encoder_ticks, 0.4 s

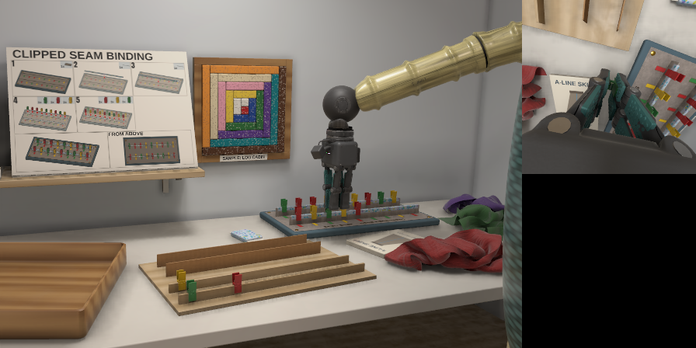R joints 109 29 60 96 106 68 -26, 780 -75 886, 0 1 -100, 100 -7 0, 11. Torso joints 603. Base. Camera -306 699 1200, 87 -46 -19, -46 -89 2
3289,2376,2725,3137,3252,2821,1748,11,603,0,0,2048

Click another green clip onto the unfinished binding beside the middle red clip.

3284,2441,2708,3058,3258,2846,1621,0,603,0,0,2048
